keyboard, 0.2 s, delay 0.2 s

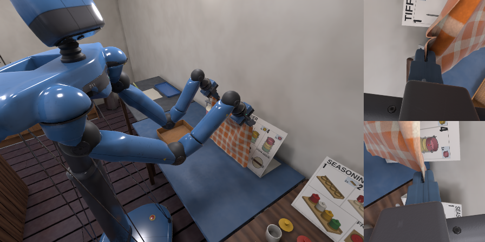R 298 551 754, 54 78 32, 69 -62 38, 3. L 183 551 1045, 55 77 33, -66 64 -39, 2. Base. Camera 1749, -4 57 82, 100 6 0

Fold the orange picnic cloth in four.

R> d22 r1 w1 x2 L> d2 r1 w3 x2
